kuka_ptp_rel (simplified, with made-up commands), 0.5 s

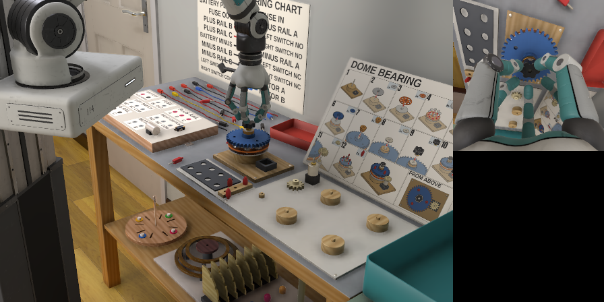R joints -55 43 101 0 37 43, 368 446 131, 0 0 -100, 98 21 0, 40, tips 0 -27 146, 27 -10 146, 19 24 146, -15 21 146, -23 -7 146. Torso joints 815. Base. Camera 686 -938 682, -24 87 -42, 96 27 0

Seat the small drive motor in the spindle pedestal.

PTP_REL {A1 9.60, A2 2.35, A3 -5.29, A4 0.04, A5 2.81, A6 -37.30}
GRIP(22.8)
SET_thumb({thumb_x 0.0, thumb_y 1.6, thumb_z -2.0})
SET_index({index_x -3.4, index_y 0.9, index_z -2.5})
SET_middle({middle_x -6.0, middle_y -7.4, middle_z -2.3})
SET_ring({ring_x 4.0, ring_y -5.0, ring_z -2.5})
SET_little({little_x 6.8, little_y 2.1, little_z -2.8})
